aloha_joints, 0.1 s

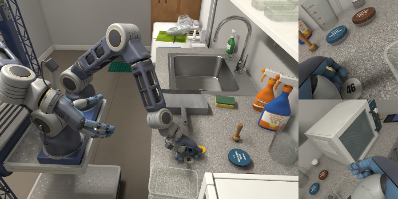R joints 19 -36 -31 140 45 34 19, 450 -296 343, 79 52 -32, 41 -84 -37, 81, tips 13 -10 103, 18 89 104, 3 90 105, -11 90 102. L joints -18 44 22 104 77 -29 -37, 714 -180 8, 7 -30 -95, -97 -23 0, 33, tips 13 -8 92, 13 -71 92, 5 -36 63, -8 -34 56. Torso joints 551. Camera 587 -703 702, -4 79 -61, 100 5 0
[-0.318, 0.764, 0.390, 1.815, 1.346, -0.509, -0.648, 0.41, 0.013, -0.008, 0.092, 0.013, -0.071, 0.092, 0.005, -0.036, 0.063, -0.008, -0.034, 0.056, 0.339, -0.632, -0.547, 2.437, 0.785, 0.588, 0.336, 1.00, 0.013, -0.010, 0.103, 0.018, 0.089, 0.104, 0.003, 0.090, 0.105, -0.011, 0.090, 0.102, 0.551]

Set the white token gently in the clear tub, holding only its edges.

[-0.317, 0.775, 0.388, 1.813, 1.324, -0.510, -0.630, 0.41, 0.013, -0.008, 0.092, 0.013, -0.071, 0.092, 0.005, -0.036, 0.063, -0.008, -0.034, 0.056, 0.339, -0.632, -0.547, 2.437, 0.785, 0.588, 0.336, 1.00, 0.013, -0.010, 0.103, 0.018, 0.089, 0.104, 0.003, 0.090, 0.105, -0.011, 0.090, 0.102, 0.551]
